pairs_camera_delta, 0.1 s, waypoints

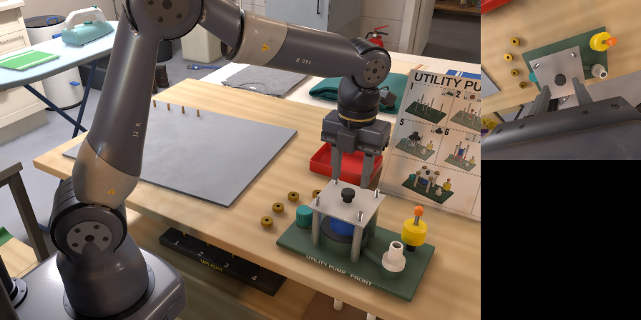R 209 33 840, 4 85 52, 82 27 -50, 46. Base. Camera 651, -4 -85 -53

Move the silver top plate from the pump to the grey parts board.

position x=+0 y=+3 z=+3 | base forward=+0 left=+0 turn_left=+0.0
